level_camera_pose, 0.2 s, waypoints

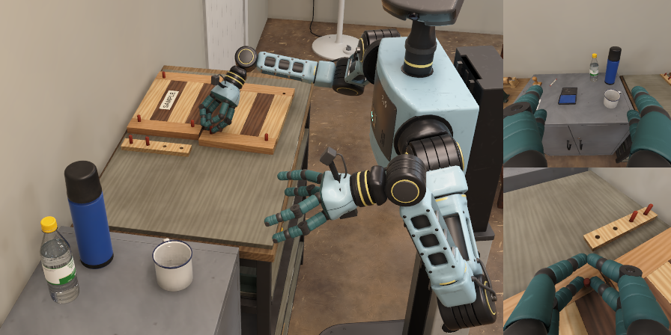R -134 1151 1731, -49 65 -58, -76 0 65, 0, tips 19 -6 131, 19 7 130, -19 11 131, -19 -11 132. L 46 815 968, -91 38 17, 19 4 98, 112, tips 19 66 131, 19 -66 131, -19 -66 131, -19 66 131. Base. Camera 1222, -1 60 80, 100 1 0
R466788683451565442424500565000t500500500i500500500m500500500r500500500 L511704492409538517519504598112t500500500i500500500m500500500r500500500 B500500500

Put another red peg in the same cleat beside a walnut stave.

Rt500501499i500498499m500495498r500505498
